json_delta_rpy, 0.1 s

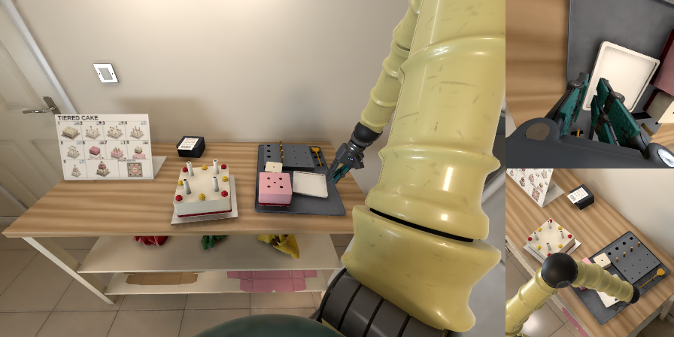R 413 -710 77, 21 18 -96, 73 63 27, 17. Base. Head -37 38. Camera 119 -53 616, 62 -48 -62, -61 -80 0

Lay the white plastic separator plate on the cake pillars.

{"arm": {"position": {"x": 1.8, "y": 4.2, "z": -9.1}, "rotation": {"roll": 0.0, "pitch": 0.0, "yaw": 0.3}}}
